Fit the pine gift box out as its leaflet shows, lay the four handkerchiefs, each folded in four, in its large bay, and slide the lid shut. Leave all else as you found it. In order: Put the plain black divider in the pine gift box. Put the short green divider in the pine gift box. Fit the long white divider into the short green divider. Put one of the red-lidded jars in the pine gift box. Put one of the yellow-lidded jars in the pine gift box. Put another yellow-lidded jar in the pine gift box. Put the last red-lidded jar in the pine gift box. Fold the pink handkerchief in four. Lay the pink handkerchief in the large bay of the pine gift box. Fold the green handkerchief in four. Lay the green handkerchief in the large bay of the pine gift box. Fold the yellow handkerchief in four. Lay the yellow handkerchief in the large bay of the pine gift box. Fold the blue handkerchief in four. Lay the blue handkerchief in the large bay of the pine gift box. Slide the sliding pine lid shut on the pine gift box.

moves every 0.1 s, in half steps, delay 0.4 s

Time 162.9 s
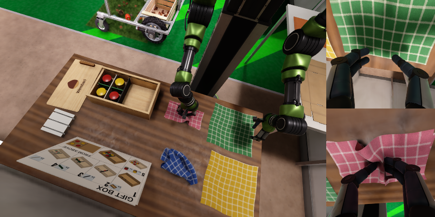C565 R547699331500600500406500534014t500484645i512516647m488515647e549601410 L642691303495599487533514593050t500535646i512467646m488467647e653601373

Rt500505500i500495500m500494500
Rt500505500i500494500m500494500
Rt500506500i500494500m500494500
R500502503t500501499i500493499m500493499
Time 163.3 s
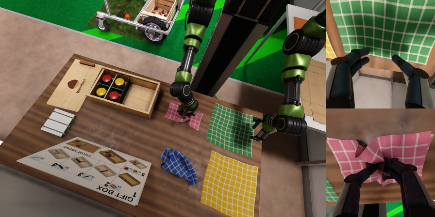C565 R547699331500600500406500534004t500489645i512511647m488510647e549601410 L642691303495599487533514593050t500535646i512467646m488467647e653601373

Rt500505498i500495498m500495498
Rt500512495i500490496m500490496
Rt500518492i500487494m500487494
Rt500520491i500486493m500485493
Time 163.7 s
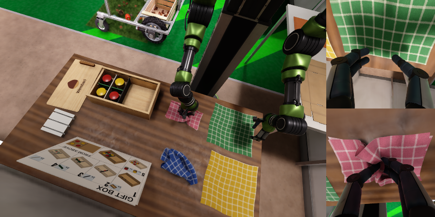C565 R547699331500600500406500534000t500491647i512508648m488507648e549601410 L642691303495599487533514593050t500535646i512467646m488467647e653601373

R501502504
Ri500486493
hold
hold
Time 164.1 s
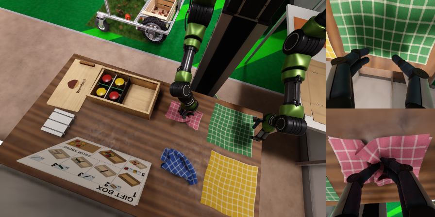C565 R547699331500600500406500534000t500491647i512506648m488506648e549601410 L642691303495599487533514593050t500535646i512467646m488467647e653601373

R500498503
R500492503
R500484503
R500474503t500518491
R501466501
R501458501
R501456501
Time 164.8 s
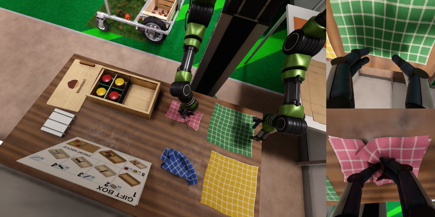C565 R547698331500600500406500534000t500492646i512506647m488506648e549601411 L642691303495599487533514593050t500535646i512467646m488467647e653601373

R500454503
R500454503
R500454503
R500454500
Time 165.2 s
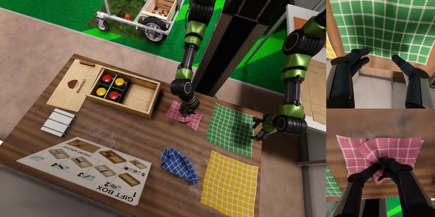C565 R547694331500600500406500534000t500493646i512505647m488506648e550601413 L642691303495599487533514593050t500535646i512467646m488467647e653601373

R500454500
R501456501
R500456503
R500456503
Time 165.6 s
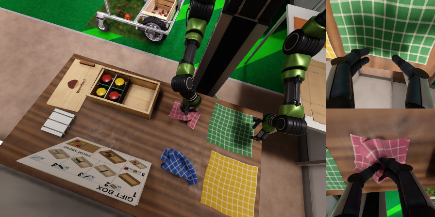C565 R547686332500600500406500534000t500493646i512505647m488506648e551601416 L642691303495599487533514593050t500535646i512467646m488467647e653601373

R500454503
R501454501
R501454501
R501458501
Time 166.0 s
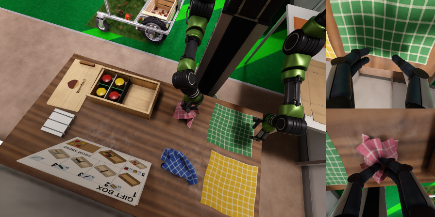C565 R547679331500600500406500534000t500493646i512505647m488506648e551601419 L642691303495599487533514593050t500535646i512467646m488467647e653601373

R500464503
R500472503
R500480503
hold
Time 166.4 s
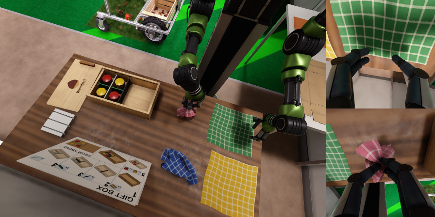C565 R547671331500600500406500534000t500493646i512505647m488506648e551601420 L642691303495599487533514593050t500535646i512467646m488467647e653601373

hold
hold
hold
hold
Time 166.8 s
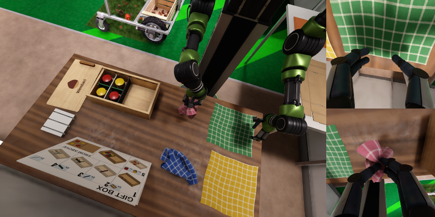C565 R547666332500600500406500534000t500493646i512505647m488506648e552601421 L642691303495599487533514593050t500535646i512467646m488467647e653601373

hold
hold
hold
hold
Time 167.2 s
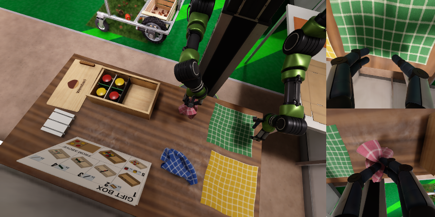C565 R547666332500600500406500534000t500493646i512505647m488506648e552601421 L642691303495599487533514593050t500535646i512467646m488467647e653601373

R499498501 L494498503501500501500t500503500i500497500m500497500
R497498503 L487496507503500506500
R493498504 L473492512505500511500
R490498507 L459490517507502516500t500501500
R486498508 L443486524509502521500
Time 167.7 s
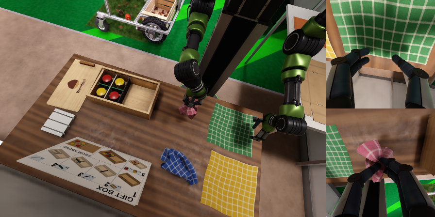C565 R547666332500600500406500534000t500493646i512505647m488506648e552601421 L642691303495599487533514593050t500535646i512467646m488467647e653601373

R483498508 L433484528512502524500
R481498509 L429484529512502527500
R480498508 L426484529513502529500
R481498509 L424484531513502529500
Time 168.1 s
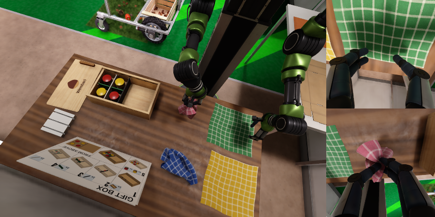C565 R546665332500600500406500534000t500493646i512505647m488506648e552601421 L638690304490599489533513593055t500537646i512465646m488464646e653601373

R480496508 L424482531513502529500
R481496509 L424482531513502529500
R481496509 L426484529512502530500
R481498509 L424486531513502529500
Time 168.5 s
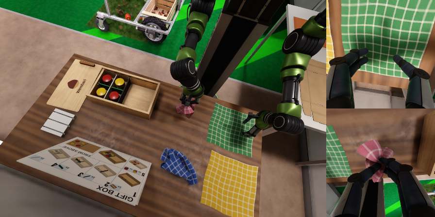C565 R543665333500600500406500534000t500493646i512505647m488506648e552601421 L626687309476597496532512594055t500537646i512465646m488464646e653601373

R481498507 L424488531513502529500
R481498507 L423492529514502526500
R481498507 L422496528512502524500
R483498508 L422500528512502522500
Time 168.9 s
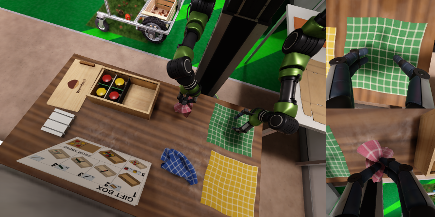C565 R540665334500600500406500534000t500493646i512505647m488506648e552601421 L613685314461592503531510594055t500537646i512465646m488464646e653601373

R483498508 L422502528511502520500
R483498508 L422504528511502520500
R483498508 L421504531512504522500
R484498510 L422504528512502522500
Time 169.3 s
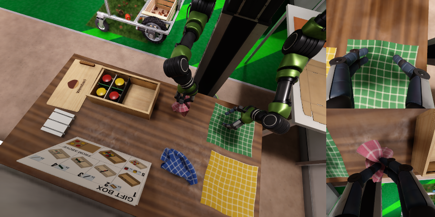C565 R537665335500600500406500534000t500493646i512505647m488506648e552601421 L600683319448585511531507595055t500537646i512465646m488464646e651601370

R484498510 L423504529511502520500
R483498508 L422504528511502520500
R483498508 L423504529511502520500
R484498507 L429502527511502517500
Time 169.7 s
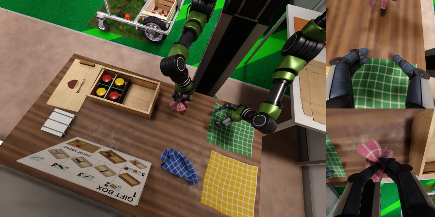C565 R534665336500600500406500534000t500493646i512505647m488506648e553601421 L586684323439577517532505595055t500537646i512465646m488464646e648601366

R487498507 L439502523510502516500
R491498505 L456500517507502513500
R496498504 L470500512505502509500
R497498503 L484500507
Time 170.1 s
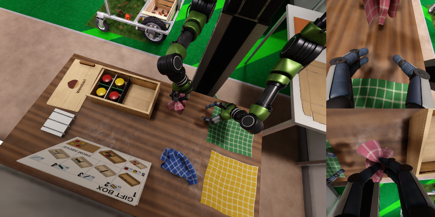C565 R531664337500600500406500534000t500493646i512505647m488506648e553601420 L573685328431569522533502594055t500537646i512465646m488464646e644599361

hold
hold
hold
hold
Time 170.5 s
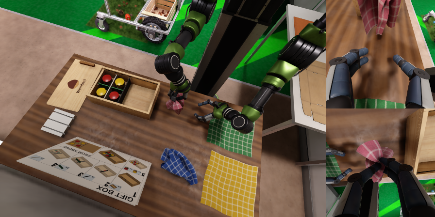C565 R529664338500600500406500534000t500493646i512505647m488506648e553601420 L564685331426562526534500594055t500537646i512465646m488464646e639598356

R501496501 L498498504500498503500t500496500i500504500m500504500
R501494501 L496496504501496504500t500492500i500507500m500507500
R501488501 L490492510501494507500t500495499i500503500m500503500
R503484503 L483486511503492509500t500497500i500502500m500502500
R503478503 L478484515503488511500t500495500i500505500m500505500
R503476503 L473480515502486514500i500505500
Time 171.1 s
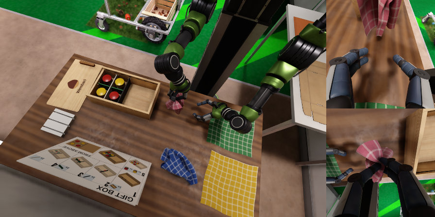C565 R529664338500600500406500534000t500493646i512505647m488506648e553601420 L563685331426561527534500594055t500537646i512465646m488465646e638597355

R501472501 L470480518502486517500m500505500
R501472501 L468478519502486517500t500496499
R501472501 L468480519504484518500t500491498i500506499m500507499
R501472501 L467478518505484517500t500497500i500502500m500502500
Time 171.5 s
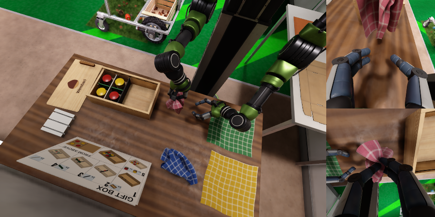C565 R529662338500600500406500534000t500493646i512505647m488506648e553601420 L560683333422558524530500595044t500530645i512470646m488469647e639598357

R501474501 L470482518504486516500t500502501m500500501
R501476501 L468484516502488514500m500498500
L470488512
R501490501 L471494511m500499500
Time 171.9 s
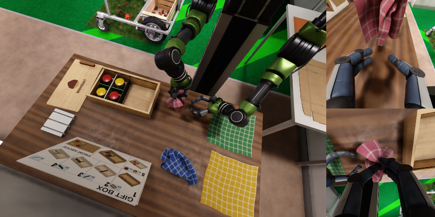C565 R529658338500600500406500534000t500493646i512505647m488506648e553601420 L554680335415550518522501598032t500524645i512475646m488475646e641599361

L473496509500498503500i500499500
L473500506
L473500506
L474500505
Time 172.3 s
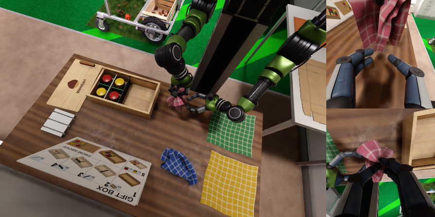C565 R529654338500600500406500534000t500493646i512505647m488506648e553601420 L549677338411543513514500599032t500525646i512476646m488475646e641599363

L476500506
L474500505
L476500506
L480500505
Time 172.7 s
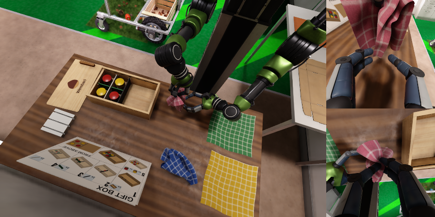C565 R529653338500600500406500534000t500493646i512505647m488506648e553601420 L544677339410542512514500599034t500526646i512475646m488475647e639599362

L484500504
L490498501
hold
L500500503
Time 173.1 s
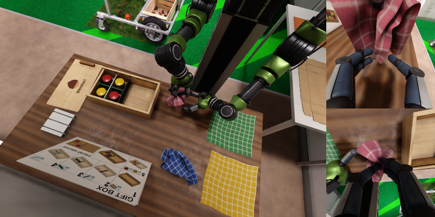C565 R529653338500600500406500534000t500493646i512505647m488506648e553601420 L540677339410542512514500599034t500526646i512475646m488475647e636598360

hold
hold
L501498501
hold
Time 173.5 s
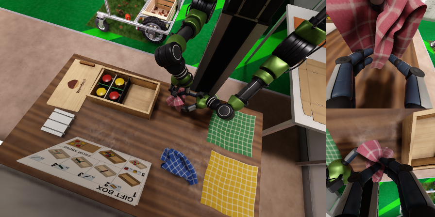C565 R529653338500600500406500534000t500493646i512505647m488506648e553601420 L537677340410542512514500599034t500526646i512475646m488475647e634597359

hold
hold
hold
L499500501t500498499m500502499
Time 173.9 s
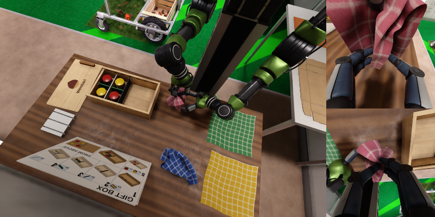C565 R529653338500600500406500534000t500493646i512505647m488506648e553601420 L537677340410542512514500599034t500526646i512475646m488475647e634597359

L497502503t500494499i500503500m500504499
L494502503t500499500i500499500m500501500
L494502503t500497500i500503500m500503500
L496500501t500500501
Lt500497500i500502500m500502500
Lt500493498i500505499m500505499
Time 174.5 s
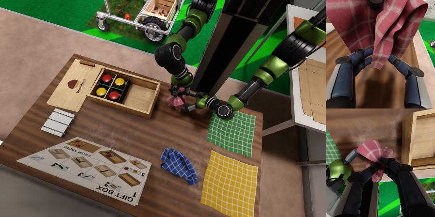C565 R529653338500600500406500534000t500493646i512505647m488506648e553601420 L537678340410542512514500599029t500523645i512476646m488477646e633597359

Lt500498499i500501500m500501500
Lt500496499i500503500m500503500
Lt500498501i500503501m500503501
hold
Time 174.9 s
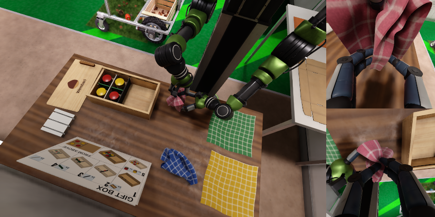C565 R529653338500600500406500534000t500493646i512505647m488506648e553601420 L536678340410542512514500599026t500521645i512478646m488479646e632597358

Lt500498501i500504500m500504500
Lt500496501i500505500m500505500
Lt500496500i500505500m500505500
Lt500495500i500505500m500505500
Lt500495500i500505500m500505500
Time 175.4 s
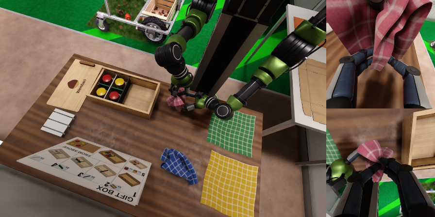C565 R529653338500600500406500534000t500493646i512505647m488506648e553601420 L536678340410542512514500599017t500516645i512482647m488483647e632597358

Lt500495500i500505500m500505500
Lt500495500i500505500m500505500
Lt500495500i500505500m500505500
Lt500494500i500506500m500506500
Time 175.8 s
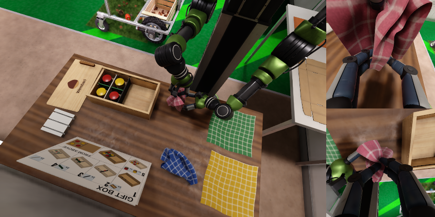C565 R529653338500600500406500534000t500493646i512505647m488506648e553601420 L536678340410542512514500599008t500512645i512487647m488488647e632597358

Lt500493499i500506499m500507499
Lt500498499i500508499m500508499
Lt500493497i500506498m500506498
Lt500488495i500509496m500509496
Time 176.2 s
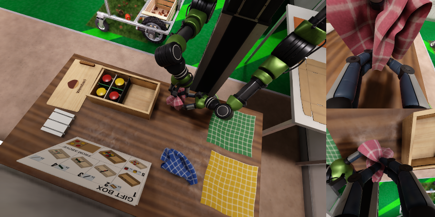C565 R529653338500600500406500534000t500493646i512505647m488506648e553601420 L536678340410542512514500599000t500508646i512491647m488492647e632597358

Lt500483492i500511494m500511494
Li500512494m500512494
hold
hold
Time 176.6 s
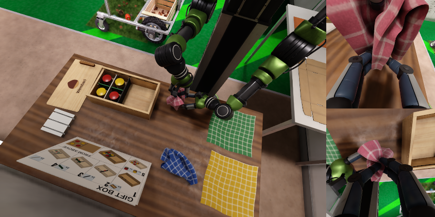C565 R529653338500600500406500534000t500493646i512505647m488506648e553601420 L536678340410542512514500599000t500509648i512493648m488494649e632597358

hold
hold
hold
hold
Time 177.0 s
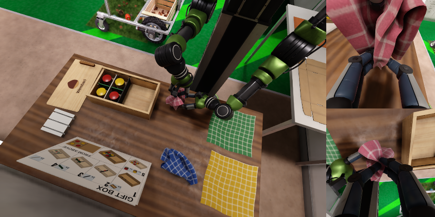C565 R529654338500600500406500534000t500493646i512505647m488506648e553601420 L536678340410542512514500599000t500506646i512494647m488495647e632597358

hold
hold
hold
hold
